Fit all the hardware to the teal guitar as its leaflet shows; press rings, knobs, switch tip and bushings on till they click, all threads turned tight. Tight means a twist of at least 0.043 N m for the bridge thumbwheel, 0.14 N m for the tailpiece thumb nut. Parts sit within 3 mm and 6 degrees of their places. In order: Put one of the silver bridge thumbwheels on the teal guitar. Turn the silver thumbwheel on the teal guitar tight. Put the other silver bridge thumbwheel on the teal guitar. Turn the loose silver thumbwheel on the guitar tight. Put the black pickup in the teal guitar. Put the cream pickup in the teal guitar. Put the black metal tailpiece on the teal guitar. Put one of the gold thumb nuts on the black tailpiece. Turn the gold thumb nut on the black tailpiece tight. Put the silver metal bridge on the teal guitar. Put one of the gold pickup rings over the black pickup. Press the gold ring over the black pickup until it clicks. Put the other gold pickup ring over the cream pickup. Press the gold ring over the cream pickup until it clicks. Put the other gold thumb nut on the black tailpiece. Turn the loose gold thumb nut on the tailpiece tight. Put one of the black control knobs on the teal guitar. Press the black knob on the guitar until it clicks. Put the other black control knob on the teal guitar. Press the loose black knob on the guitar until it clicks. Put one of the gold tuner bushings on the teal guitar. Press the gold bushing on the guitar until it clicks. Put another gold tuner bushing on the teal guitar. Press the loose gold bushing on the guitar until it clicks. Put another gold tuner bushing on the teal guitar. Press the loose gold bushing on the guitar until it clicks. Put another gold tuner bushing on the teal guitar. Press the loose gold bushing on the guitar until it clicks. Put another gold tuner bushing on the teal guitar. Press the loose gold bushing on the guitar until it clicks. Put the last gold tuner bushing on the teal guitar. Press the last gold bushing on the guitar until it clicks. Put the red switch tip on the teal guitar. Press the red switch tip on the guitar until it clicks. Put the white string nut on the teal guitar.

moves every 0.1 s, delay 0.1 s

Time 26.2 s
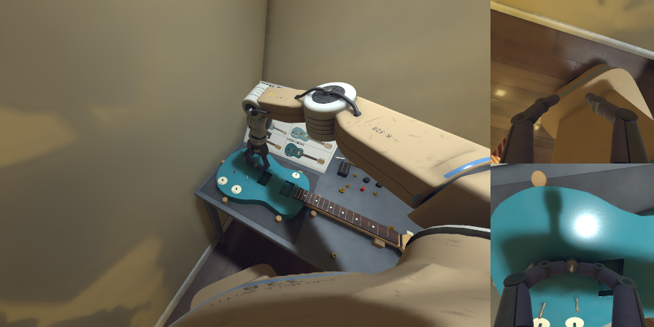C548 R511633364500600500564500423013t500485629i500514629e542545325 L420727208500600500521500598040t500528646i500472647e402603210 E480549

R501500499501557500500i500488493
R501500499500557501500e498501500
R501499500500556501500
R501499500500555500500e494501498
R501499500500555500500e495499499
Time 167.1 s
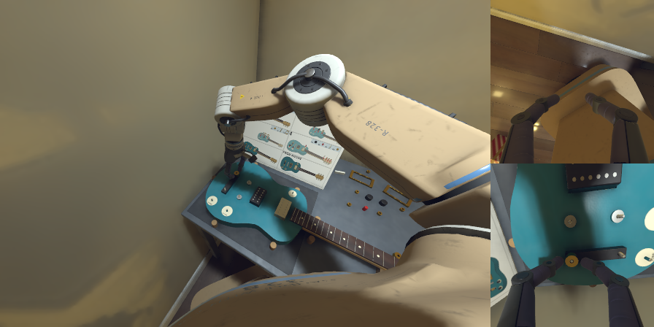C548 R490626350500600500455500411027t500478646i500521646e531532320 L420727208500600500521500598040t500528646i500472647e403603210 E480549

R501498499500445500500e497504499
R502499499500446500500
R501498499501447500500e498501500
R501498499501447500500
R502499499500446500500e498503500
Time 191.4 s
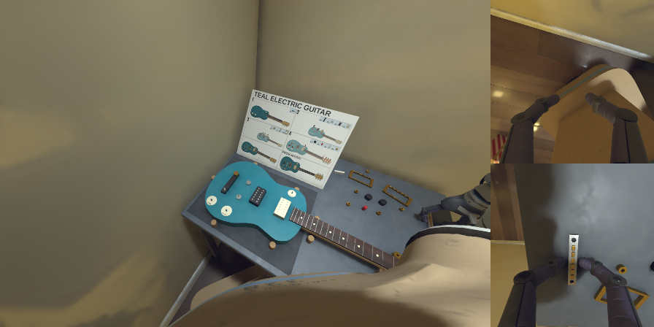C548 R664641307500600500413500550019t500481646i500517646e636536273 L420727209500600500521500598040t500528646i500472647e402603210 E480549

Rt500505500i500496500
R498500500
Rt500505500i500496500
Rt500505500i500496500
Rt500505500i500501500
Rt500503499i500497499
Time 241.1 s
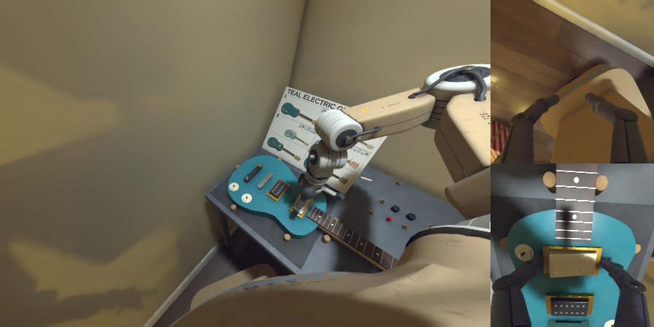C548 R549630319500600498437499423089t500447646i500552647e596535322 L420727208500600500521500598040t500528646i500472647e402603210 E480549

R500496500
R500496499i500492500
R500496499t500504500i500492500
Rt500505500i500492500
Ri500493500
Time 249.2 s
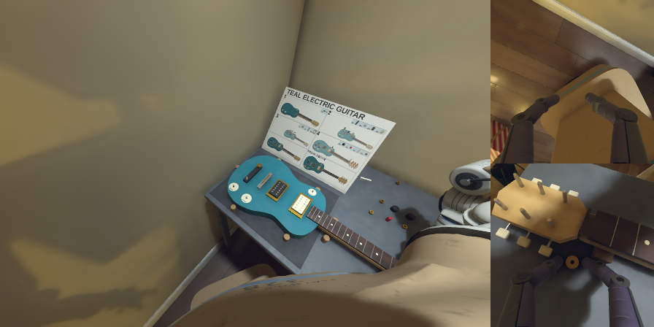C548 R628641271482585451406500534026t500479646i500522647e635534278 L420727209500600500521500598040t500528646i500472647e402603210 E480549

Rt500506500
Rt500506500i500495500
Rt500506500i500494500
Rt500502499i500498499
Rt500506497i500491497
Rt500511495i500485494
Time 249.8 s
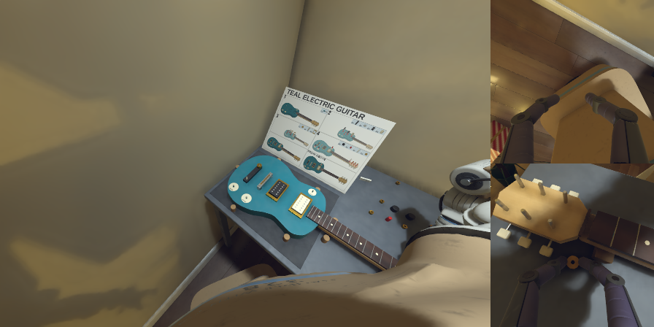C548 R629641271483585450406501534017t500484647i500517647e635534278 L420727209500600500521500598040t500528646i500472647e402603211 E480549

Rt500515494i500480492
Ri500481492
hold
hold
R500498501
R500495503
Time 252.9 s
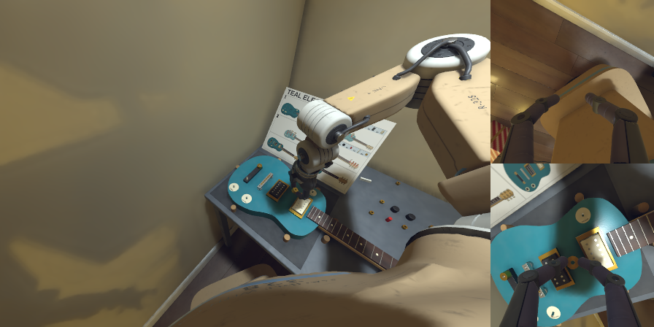C548 R538619330509597524546518413014t500485646i500516646e573523327 L420727208500600500521500598040t500528646i500472647e403603210 E480549

R449494519508470487500i500480492e427487496
R448496519508471486500e428494489
R448498519508472486500e431496482
R453500517507475486500e439502479
R458503514506479487500
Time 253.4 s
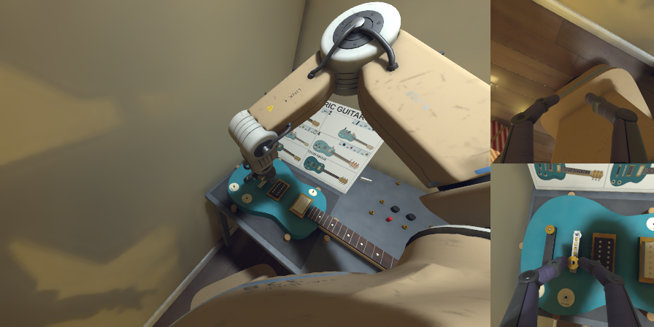C548 R511618341516589543586509450014t500486646i500516646e536519320 L420727208500600500521500598040t500528646i500472647e403603210 E480549

R468507511504484490500
R479511507503489493500e476519490
R491508503
R499503500t500511495i500484493
R502500499500499500500t500507497i500489496
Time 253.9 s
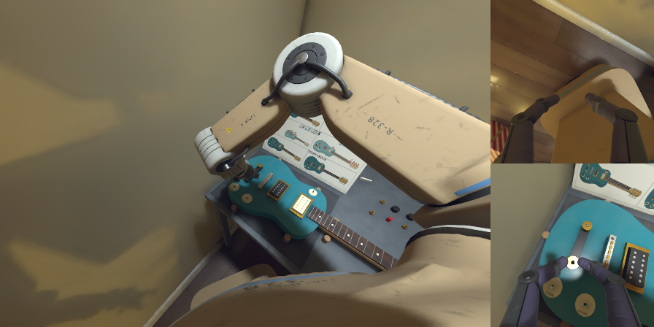C548 R501622345518585550594500465014t500486646i500516646e525525315 L420727208500600500521500598040t500528646i500472647e403603210 E480549

Rt500506498i500491497
hold
hold
R501498500
R501499500
R502501500500500501500
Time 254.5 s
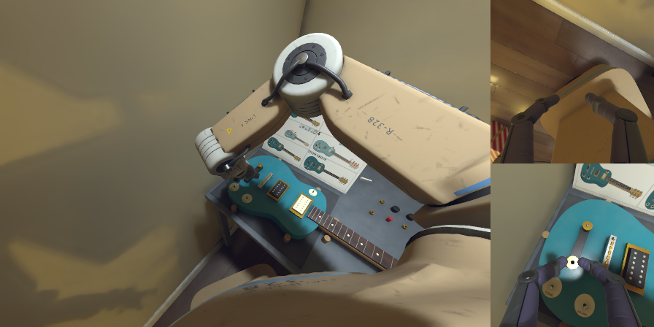C548 R501622345518585550594500466015t500485646i500516646e525525315 L420727208500600500521500598040t500528646i500472647e403603210 E480549

R502503500
R501503499
R501502499
R501502499
R501504499
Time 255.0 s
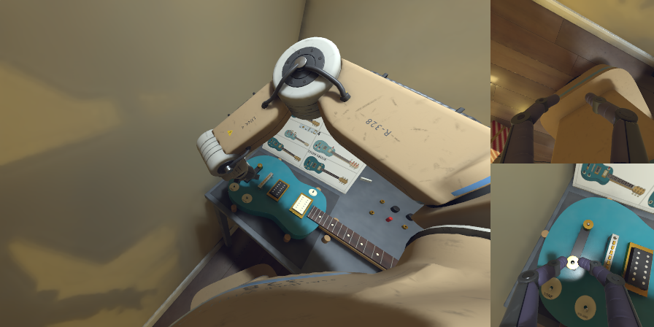C548 R501624345518585550594500466015t500485646i500516646e525527316 L420727208500600500521500598040t500528646i500472647e403603210 E480549

R501506499
R501505500
R501502500
Rt500507497i500489496
Rt500508497i500487496
Rt500509496i500485494
Rt500505498i500492497
Rt500501500i500499500
Rt500498500i500502500
Rt500496500i500504500
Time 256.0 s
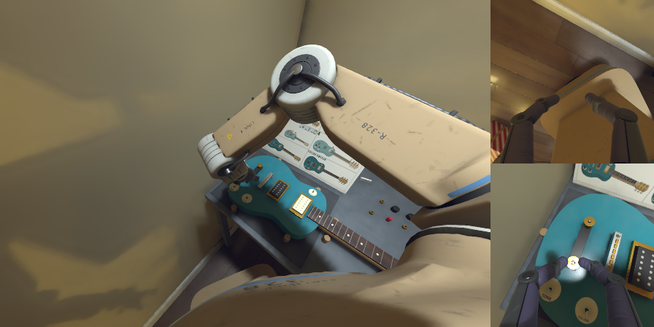C548 R501626345518585550594500466016t500485646i500518647e524528316 L420727208500600500521500598040t500528646i500472647e403603210 E480549

Rt500492500i500505500
Ri500505500
Rt500496500i500501500
hold
R502499500497500502500
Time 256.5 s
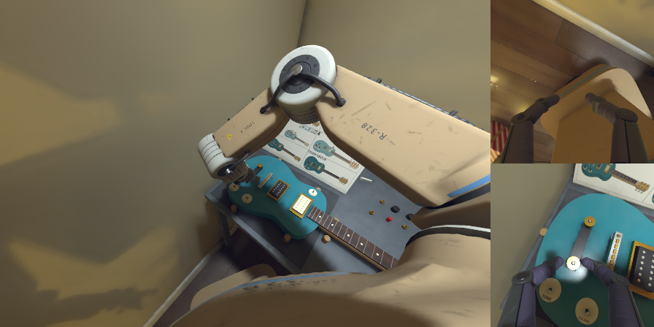C548 R501626345518585550594500466029t500477646i500523647e524528316 L420727208500600500521500598040t500528646i500472647e403603210 E480549

R502498501490500504500
R502498501484500506500
R502498501482500506500e532501517
R502497501482500507500
R503498501483500507500
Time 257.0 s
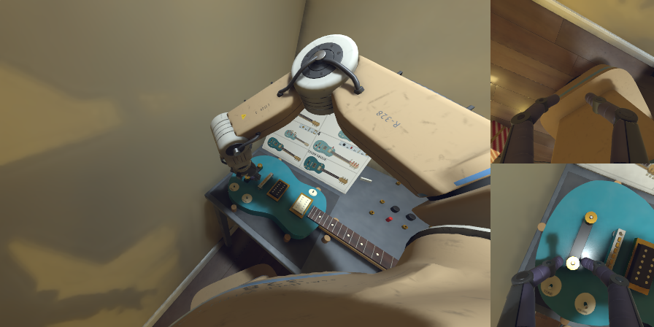C548 R501627345511595529594500466028t500478646i500522647e538527323 L420727208500600500521500598040t500528646i500472647e403603210 E480549

R502497502483500507500
R502498502482500506500
R502498501485500505500
hold
hold
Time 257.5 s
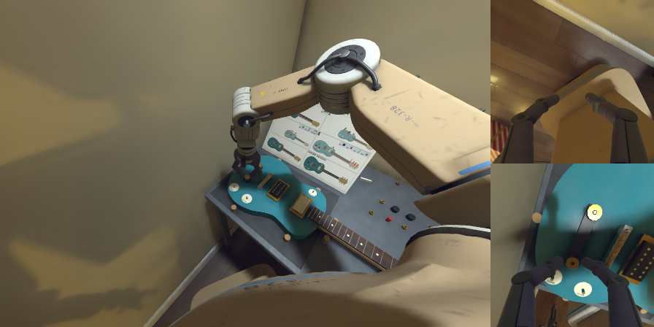C548 R501626346501600501594500466028t500478646i500522647e544529325 L420727208500600500521500598040t500528646i500472647e403603210 E480549

R501499499500500501500
hold
hold
hold
hold
R501499499500498500500
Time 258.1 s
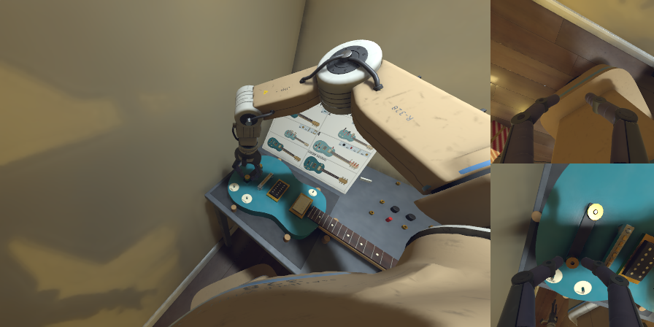C548 R501626346500600500594500466028t500478646i500522647e545529326 L420727208500600500521500598040t500528646i500472647e403603210 E480549

R501498499500485500500
R501498499500470500500
R501499499500459500500e496497498
R501499500500451500500e497499499
R501499500500448500500e499500500
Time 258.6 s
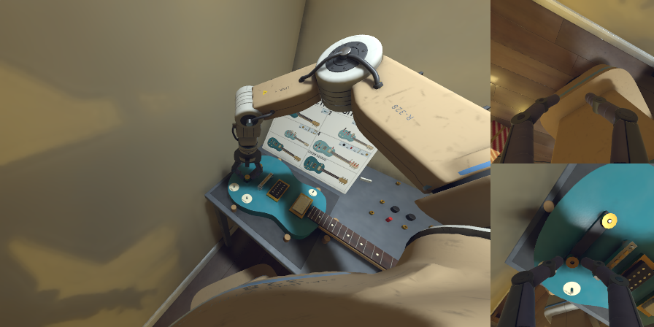C548 R501626345500600500599500513028t500478646i500522647e544527325 L420727208500600500521500598040t500528646i500472647e403603210 E480549

R501498499500449500500e499501500
R501499499500455500500
R501499500500462500500
R501499499500477500500
hold
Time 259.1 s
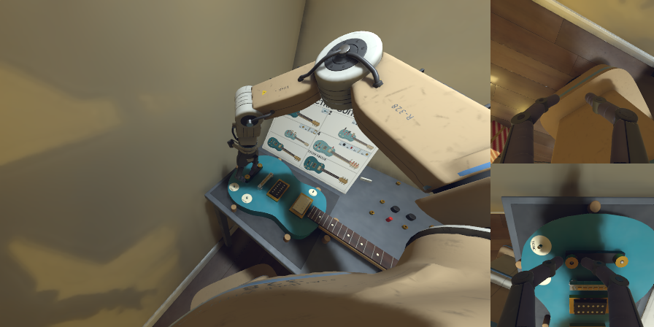C548 R501626346500600500559500581028t500478646i500522647e543525324 L420727208500600500521500598040t500528646i500472647e403603210 E480549

hold
hold
Rt500505500i500495500
hold
Rt500505500i500495500
Rt500505500i500495500
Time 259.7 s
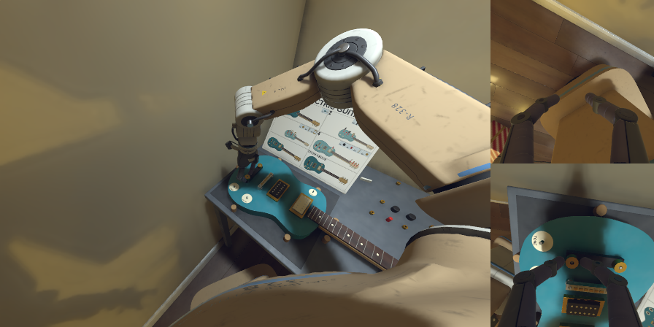C548 R501626346500600500556500583020t500481646i500518647e543525324 L420727208500600500521500598040t500528646i500472647e403603210 E480549

Rt500501500i500495500
Rt500505498i500494498
Rt500512494i500483492
Rt500519491i500475487
R501498499501508500500t500512495i500483493
R501498500501523500500t500511496i500485494
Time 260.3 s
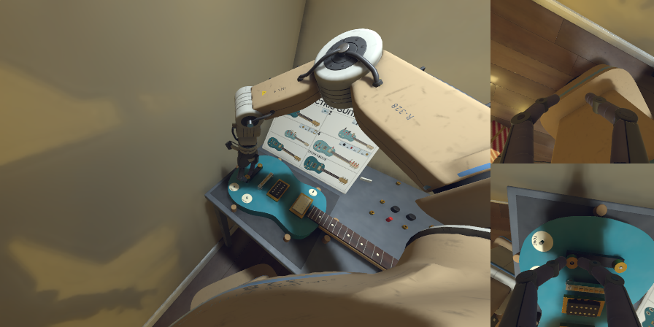C548 R501626345500600500558500582014t500484645i500515646e543526325 L420727208500600500521500598040t500528646i500472647e403603210 E480549

R502498500500537501500
R501498499500547501500i500484493
R501498499500553500500t500512495i500483493
R501498499500554500500t500514494i500480491
R501498499500554501500t500516493i500477489
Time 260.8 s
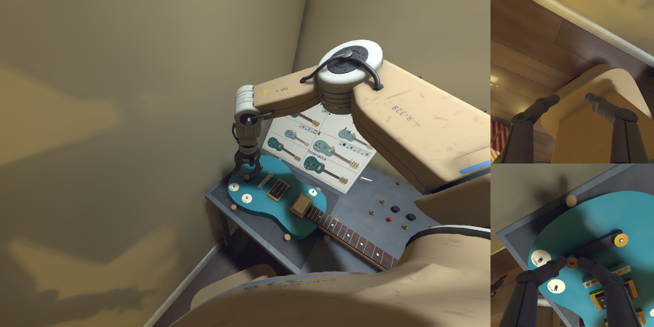C548 R501626345500600500598500518015t500484646i500515646e546531326 L420727208500600500521500598040t500528646i500472647e403603210 E480549

R501498499500554501500t500518492i500475487
R501498499500554500500t500519491i500472485
R501498499500555500500e500505499
R501498499500553500500t500519491e498501500
R501498499500553501500e500499500
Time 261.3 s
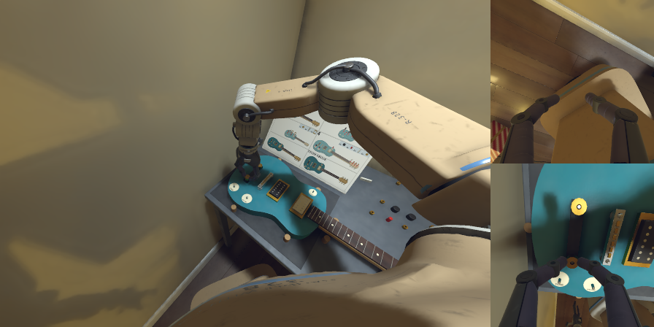C548 R501626345500600501568501427014t500484645i500515646e547535327 L420727208500600500521500598040t500528646i500472647e403603210 E480549

R501498499500554501500e500498500
R501498499500554500500
R500497499500553500500e497500499
R500498499500555500500e497498498
R500498499500555501500e498497500
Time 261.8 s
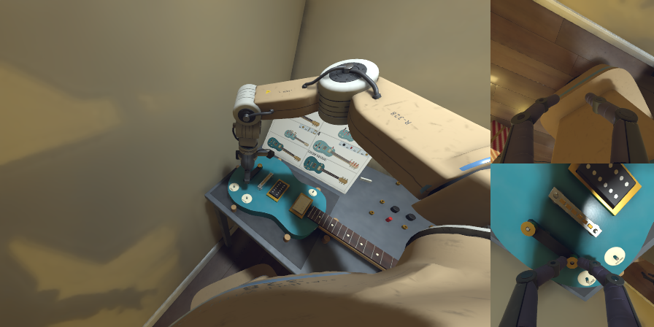C548 R501626345500600501476501403014t500484645i500515646e547534326 L420727208500600500521500598040t500528646i500472647e403603210 E480549

R500497499500554501500
R500497499500555501500e498499501
R500498500500554500500
R500498500500554500500e497500498
R501498500500554501500e500500500
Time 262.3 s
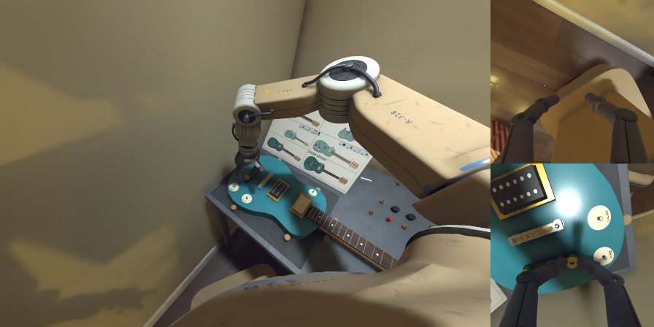C548 R501626345500600501405500468014t500484645i500515646e547535326 L420727208500600500521500598040t500528646i500472647e403603210 E480549

R501497500500554501500e499499501
R501497500500554500500e497499499
R500498500500554500500e497501498
R501497500500555501500e500500501
R501497500500550501500
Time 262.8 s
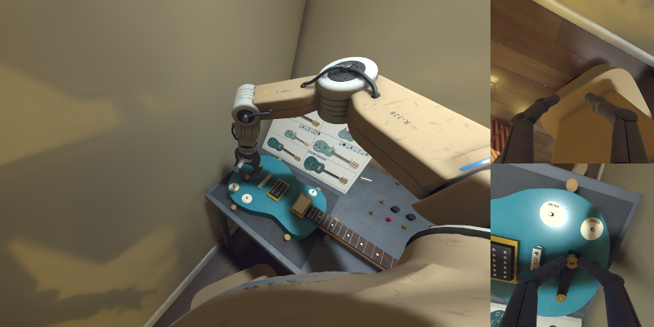C548 R501627345500600500422500563014t500484645i500514646e547535326 L420727208500600500521500598040t500528646i500472647e403603210 E480549

R501498500500544500500
R501497500500532500500t500510496i500486494
R501497500501515500500t500501500i500500501
Rt500498500i500502500
R501498499500500500500t500497500i500504500
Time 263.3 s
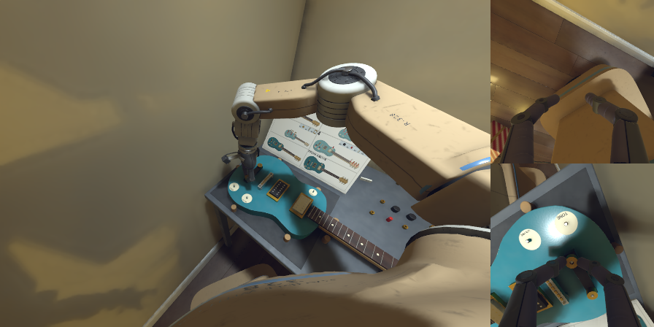C548 R501626346500600501468499595017t500482646i500515647e547537327 L420727208500600500521500598040t500528646i500472647e402603210 E480549

Rt500497499i500504499
hold
hold
Ri500502500
R501499499500492500500
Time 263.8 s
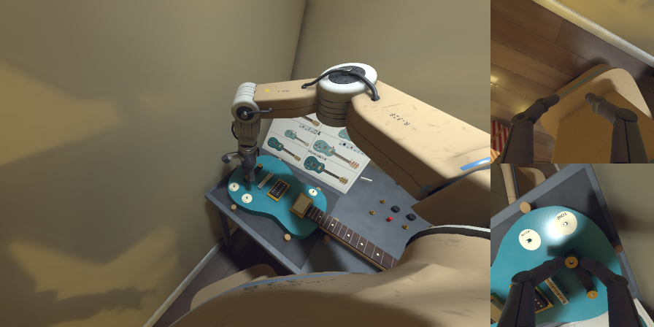C548 R501626346500600501467500595024t500479645i500520646e547537327 L420727208500600500521500598040t500528646i500472647e402603210 E480549

R501499499500477500500t500499501i500502501e497494499
R501498499500463500500
R501498499500453500500
R501499499500448500500
R501499499500446500500e496489499
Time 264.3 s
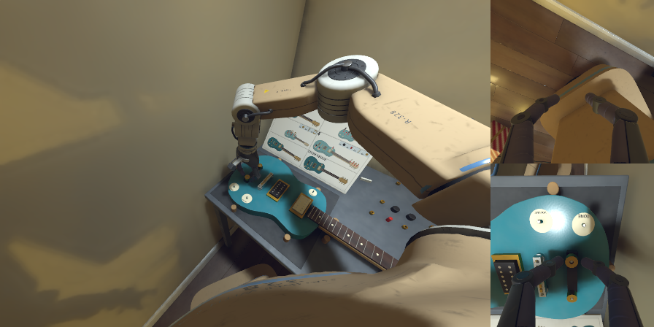C548 R501626345500600501415500552027t500478646i500522647e546533326 L420727208500600500521500598040t500528646i500472647e403603210 E480549

R501498499500446500500
R502498499500446500500
R502499499500447500500
R501499499500447500500
R501499499500446500500
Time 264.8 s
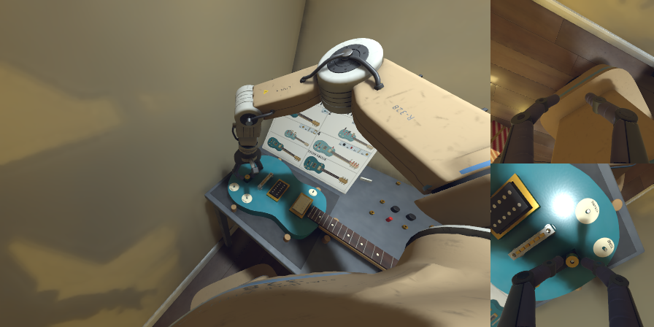C548 R501626345500600500410500457027t500478646i500522647e545528325 L420727208500600500521500598040t500528646i500472647e403603210 E480549

R501498499501446500500e498498499
R501498499500446500500e501503501
R502499499500446500500
R502500499500447500500e498500499
R501498499501446500500e500501500
